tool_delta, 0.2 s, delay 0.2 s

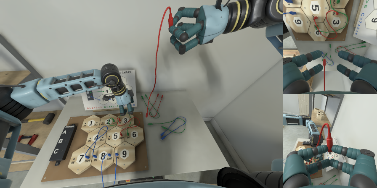R 72 89 309, -93 29 21, 12 -30 95, 5, tips 19 -10 108, 19 11 107, -19 5 107, -19 -5 107. L -61 424 282, 22 97 2, -9 0 100, 32, tips 19 25 110, 19 -24 110, -19 -24 110, -19 24 110. Base. Head -5 48. Camera 671, 0 74 67, 100 0 0

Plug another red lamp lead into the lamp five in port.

R495492477500500500495t500507495i500489492m500491492r500509492 L468491541500500500491t500495500i500504500m500504500r500496500 B500500500
